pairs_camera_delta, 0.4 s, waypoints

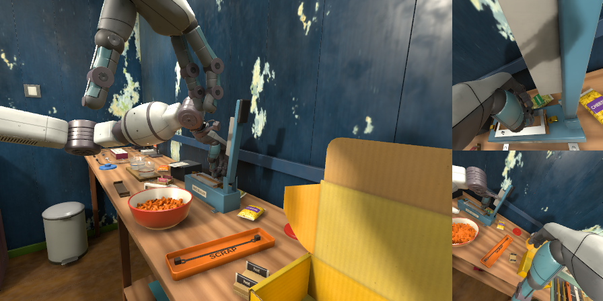R -91 -70 296, -2 98 18, 81 -9 58, 119, tips 21 -14 152, 30 130 154, 6 130 155. L -31 82 844, -2 98 18, -56 14 -82, 14, tips 20 -42 153, 33 -77 154, 9 -75 154. Base. Camera 345, 2 -98 -18

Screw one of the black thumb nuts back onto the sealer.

R: position x=+0 y=+0 z=+0 thumb thumb_x=+0 thumb_y=+0 thumb_z=+0 | L: position x=+1 y=-8 z=+0 rotation rx=-0.1 ry=+0.0 rz=+0.0 grip=-14 thumb thumb_x=+3 thumb_y=-19 thumb_z=-6 index index_x=-2 index_y=+10 index_z=-3 middle middle_x=-1 middle_y=+7 middle_z=-4 | base forward=+0 left=+0 turn_left=+0.0
